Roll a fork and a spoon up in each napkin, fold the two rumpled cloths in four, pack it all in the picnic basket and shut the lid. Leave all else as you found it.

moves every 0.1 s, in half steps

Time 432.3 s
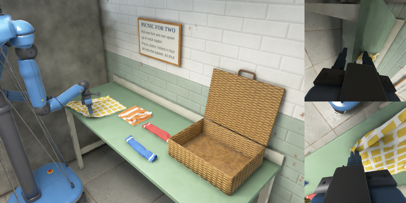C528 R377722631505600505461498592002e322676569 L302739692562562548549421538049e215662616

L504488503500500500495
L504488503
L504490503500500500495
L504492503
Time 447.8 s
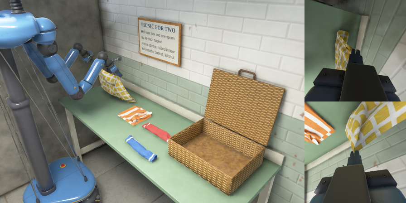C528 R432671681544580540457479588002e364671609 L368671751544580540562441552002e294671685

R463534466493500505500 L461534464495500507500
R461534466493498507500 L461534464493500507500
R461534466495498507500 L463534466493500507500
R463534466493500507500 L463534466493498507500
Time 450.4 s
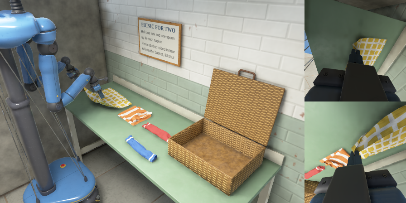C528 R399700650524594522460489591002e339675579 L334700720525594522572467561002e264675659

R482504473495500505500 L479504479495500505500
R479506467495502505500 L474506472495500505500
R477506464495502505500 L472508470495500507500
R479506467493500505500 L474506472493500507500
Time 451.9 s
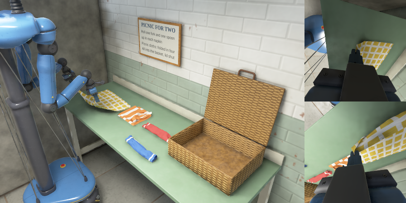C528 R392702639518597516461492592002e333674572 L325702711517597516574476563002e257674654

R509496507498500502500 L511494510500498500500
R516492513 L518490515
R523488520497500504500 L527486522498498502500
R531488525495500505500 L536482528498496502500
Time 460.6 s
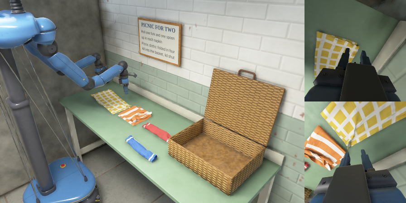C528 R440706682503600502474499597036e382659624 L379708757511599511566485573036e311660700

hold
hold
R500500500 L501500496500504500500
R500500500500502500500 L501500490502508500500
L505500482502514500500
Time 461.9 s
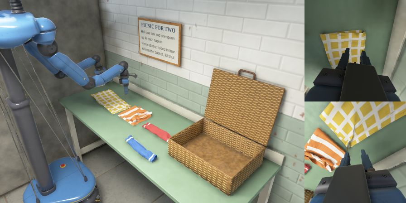C528 R440707682501600502479499598036e383658625 L383709742514598511592483535036e310664692

R500502502500502500500 L511500463504530501500
R500502502500502500500 L511500465504530501500
R500500502500504502500 L511500465504530503500
L509500465504532503500
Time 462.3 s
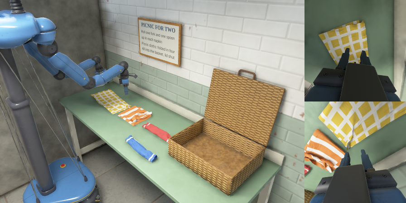C528 R440707683501600501481499598036e384658626 L386709735515598510597483515036e309665688

R500502500500502500500 L509500465504532501500
R500502502500504500500 L511500463502530500500
R498502502 L511500463502530502500
R500500502500502502500 L511500463504530503500
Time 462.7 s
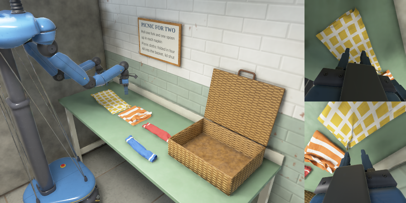C528 R440708683500600501483499599036e384658626 L388709727517598509598484490036e309666685

R500502502500502502500 L509500465504530501500
R500500502500504500500 L509500465504530501500
L509500463504532501500
R500500500500502502500 L509500463504532503500
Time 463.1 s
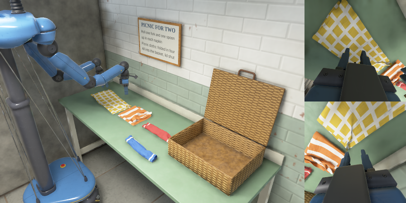C528 R440708684500600501485499599036e384657626 L390709719517598508593486467036e308667682

R500502502500504502500 L511500465504530503500
L511500463504530501500
R500502502500502500500 L511500463504530501500
L511500465504530503500
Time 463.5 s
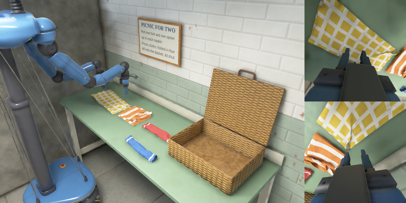C528 R440708684499600501487499599036e385657627 L393709711518598507583489445036e309667680

R500500502498504502500 L509500465504530503500
R500500502 L509500463504532501500
R500502502500502500500 L511500465502532500500
R498502502500502500500 L511500465502530500500
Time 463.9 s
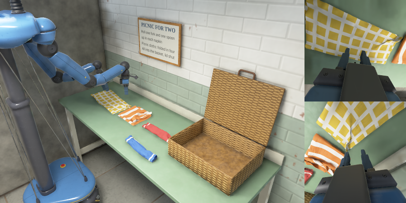C528 R440709685498600500490500599036e385656627 L395710702518598505565492424036e310667677

R498502502500504502500 L509500463504530501500
L509500463504530503500
R502500500500502500500 L509500465504530503500
R502500502500504500500 L511500463504532501500
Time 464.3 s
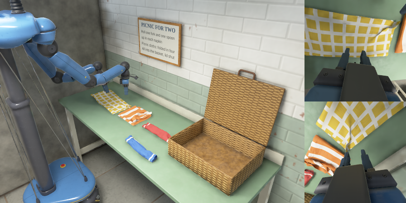C528 R440709685497600500492500600036e386656628 L398710694518598504546495411036e311667675

R500502502 L509500463504532501500
R500502502500502502500 L509500465504530503500
R500500502500502502500 L509500465504530503500
R500500502500504500500 L509500469504526501500
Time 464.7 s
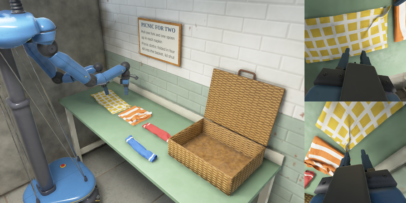C528 R440710685496600500494500600036e386655628 L400710686517598503523499403036e312666673

L508500473502522500500
L505500481502516500500
L502498488500510500500
hold
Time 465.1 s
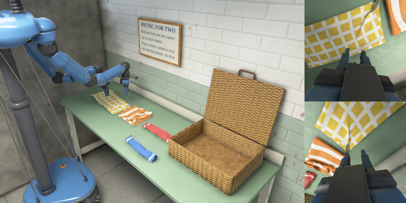C528 R440710686496600500496500600036e386655628 L401710682518598502511500401036e313666671

R500500502
hold
hold
L500500500 B499500501
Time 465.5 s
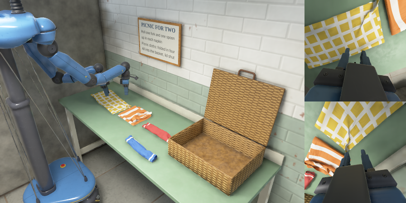C528 R440710686496600500496500600036e386655629 L401710682518598501510500400036e313666671

B500500507
B501500520
B502501534
B503501547
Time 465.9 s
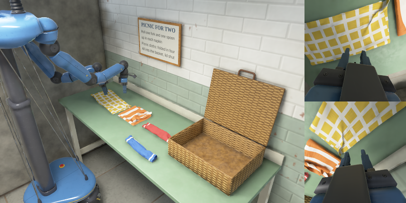C528 R436710694496600500490500599036e385655634 L398710688517598503516500401036e310666673

B504502557
B504502564
B504502569
R498498498 B504501571
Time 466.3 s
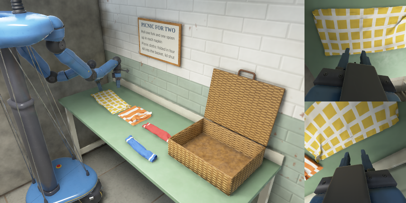C528 R415710726497600499468500595036e380655653 L379710712516598506537500407036e299666676

B503501570
B503501566
B503502559
B503501550
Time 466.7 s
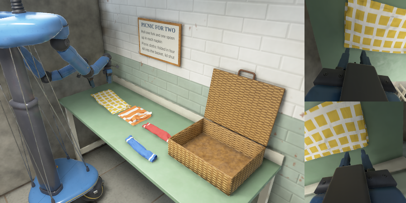C528 R391710748497600498450500587036e371655671 L359710727515598509554500416036e286666677

B502501538
B502500525
B501500512
hold
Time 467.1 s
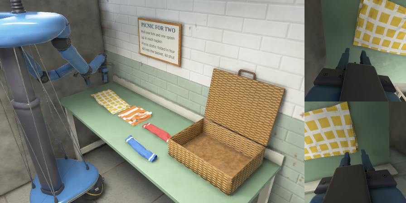C528 R382710755497600498444500583036e366655678 L351710732515598510560499420036e281666677

hold
hold
hold
hold
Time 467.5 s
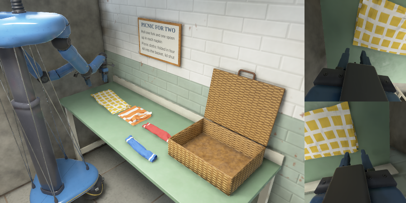C528 R383710755497600498445500583036e366655678 L352710732514598510560500420036e281666677

R500502500 L500502500
R500514500e500514500 L500514500e500514500
R500530498e500532500 L500530498e500532500
R500538500e500542500 L500538500e500542500
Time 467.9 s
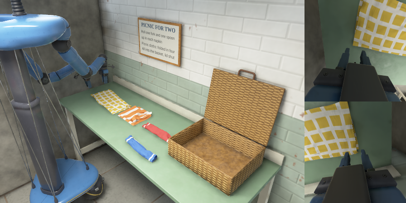C528 R383715755497600498445500583036e366658678 L352715732514598510560500420036e281669677

R500534500e500538500 L500534500e500538500
R500520500e500524500 L500522500e500524500
R500506500
hold
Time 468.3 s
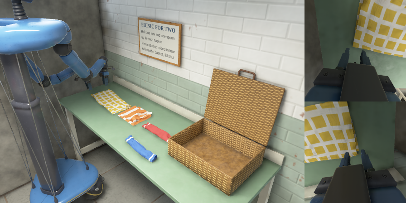C528 R383719755497600498445500583036e366664678 L352719732514598510560500420036e281675677

hold
hold
hold
R500504500 L500502502
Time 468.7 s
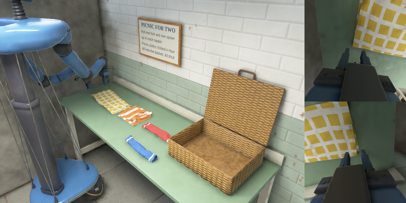C528 R383719755497600498445500583036e366664678 L352719732514598510560500420036e281675677

R500508500 L502506500
R500512500 L504512501498500502500
R502518500498500498500 L506518501496500501500
R504524501 L506524503496500501500
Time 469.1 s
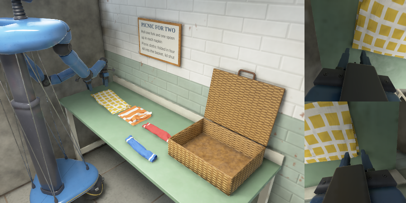C528 R383722755498600497445501583036e366663679 L353722732513599508560498420036e282674678

R502528500498498498500 L508528503496500501500
R502528500498498498500 L508528503496502501500
R502528500498500498500 L508526503496502501500
R504528501499500496500 L508526503495500503500
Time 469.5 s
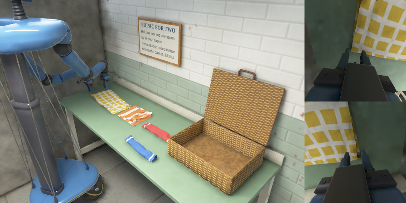C528 R384728755499600496444503583036e366663680 L354728733512599505559497419036e285673680

R504526501499500496503 L508528503495500503503
R502524500 L508524503496500501500
R502520500 L506520503496500501500
R502514500500498500500 L504514501
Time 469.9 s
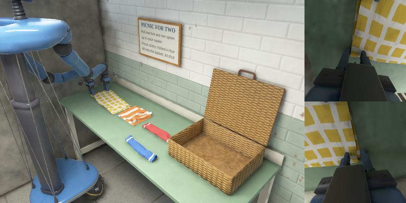C528 R384734755501600495444505583037e366661681 L356733733510599501559495420036e288670683

R500508500 L502508500500500500503
R500504500500500498500
hold
hold
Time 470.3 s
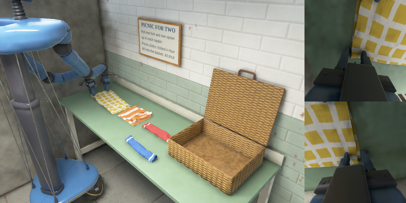C528 R384735755502600495444505582039e366661682 L356734734510599501559495420039e288670683

hold
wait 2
L500500500
R500502498 L500504500
R500504498 L500506500
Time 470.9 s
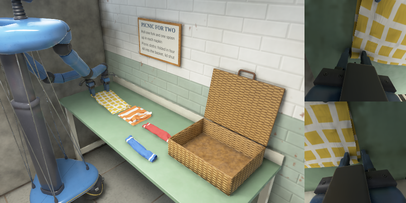C528 R384735755502600495444505582039e366661681 L356735734510599501559495420039e288670683

R500506500 L500506500
R500506500 L502504500
L502506500
hold
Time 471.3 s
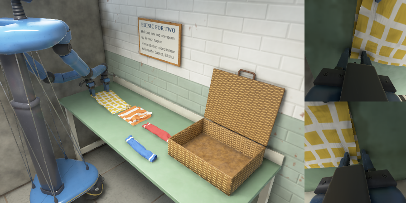C528 R384736755502600495444505582039e366661682 L356736734510600502559496420039e288669683

R500506500
R500506500498500502495 L502506498498500500495
R500506498 L503504496
R503506496 L505504497
R503506494500500500500 L505504495
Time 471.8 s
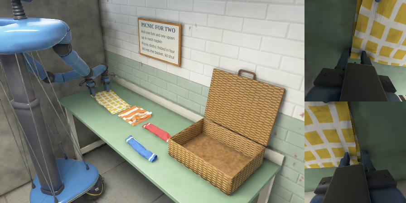C528 R384735755502600495443505582039e366661682 L356736734509600501559496420036e289669683

R503506492 L505504493498500498495
R503504494500500500495 L505504493498500498495
R505506493 L505504493498500500495
R503506494500500502495 L505504493500500500495
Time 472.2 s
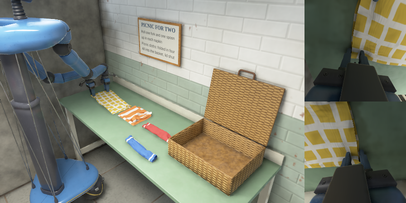C528 R385735754502600495443505582029e366662681 L357736733510600501559495420027e289669683

R503506494 L505504495500500500495
R503506492498500500495 L505506495500500500495
R505508493 L505506497498500500495
R503508496500500500495 L503506496498500500495
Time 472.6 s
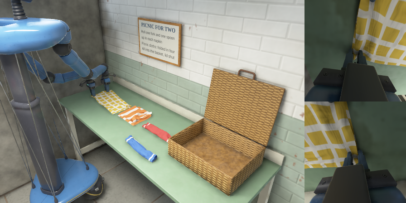C528 R386735753502600495443506582020e367662680 L358736732510600501559495420018e289669683

R505506495 L501506496500500500495
R505508495500500502495 L503506494500500500495
R505506495 L503506494500500500496
R503506494500500500497 L501506494500500500497
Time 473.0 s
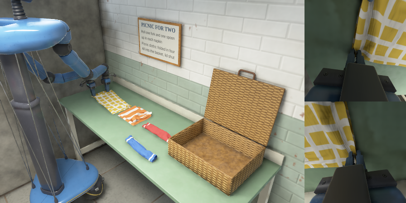C528 R386735753502600495443505582012e367663679 L359735731510599502560495420009e289669682

R503508494 L501506494498500502497
R503508494498500500497 L501508494
R505506495 L499508496500502500497
R503506496500500500497 L499506496
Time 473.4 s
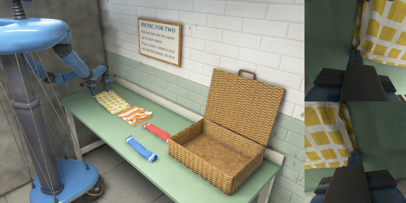C528 R386735752502600495443505582002e367663679 L359735731510599501559495420002e289669682

hold
hold
R502506498498500500505
L498506498498500502505
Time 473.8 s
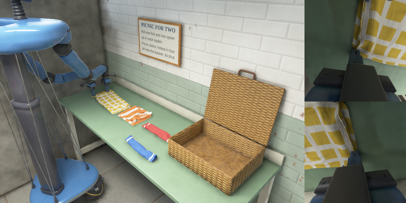C528 R387735752502600495443505582002e367663678 L359735730511599502559495419002e289670682

R503502496500502502500 L499502496
R505494495502502502500 L499496494
R505482493506500503500 L501484492498500502500
R505472493508502503500 L505472493496498499500
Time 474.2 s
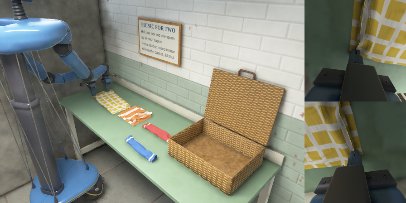C528 R387734751500600497444503583002e367666676 L359734730510599500559494419002e289670682

R508464489508502503500 L508462489494498497500
R508458487509502505500 L508458487
R510458485509504505500 L510460487496500499500
R510460485511504506500 L512460486494500497500
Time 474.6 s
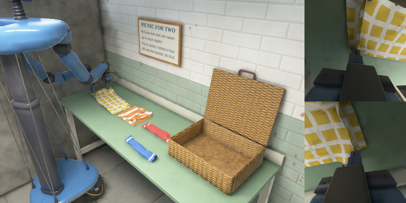C528 R389725748497600504446495584002e368670670 L361725727512599497560491420002e290669682

R512462486511504506500 L513460484494500497500
R513462484511506506500 L513462484494500497500
R513462484511506506500 L513462484495500495500
R513464482511506506500 L513462482495500495500
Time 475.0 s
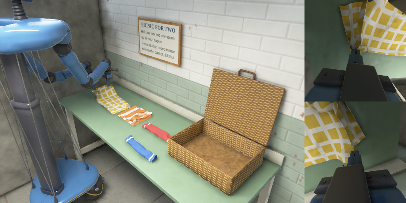C528 R392716745493599513450485585002e368673663 L364716724515599493559486421002e291669682

R515466480514506504500 L515464478497500495500
R518468476514506504500 L518466476497500495500
R518468474512506504500 L518470474497500495500
R518470476512506504500 L518472476499500496500
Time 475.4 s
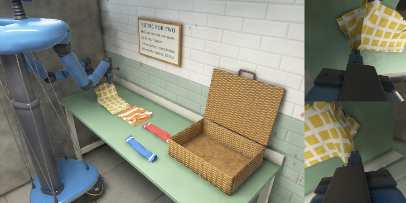C528 R395710741491597522454476585002e369676657 L367710719518598491559482421002e292668681

R515476480510504501500 L515476480499500496500
R513480484508504501500 L513480482497500495500
R508488487 L508486487
R503492492504502501500 L505492493
